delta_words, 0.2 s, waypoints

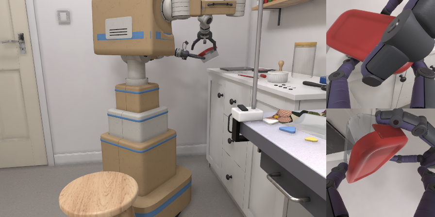R 270 31 1720, 10 75 66, -99 -2 17, 126, tips 0 -69 145, 0 78 143. L 260 88 1724, 97 20 -15, -15 0 -99, 87, tips 0 57 150, 0 -47 151. Camera 979, 0 24 97, 100 2 0

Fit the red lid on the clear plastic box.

R up 1 tipaway 0 close 16t500506501i500484504 L down 2 tipaway 0 open 39t500518495i500468493
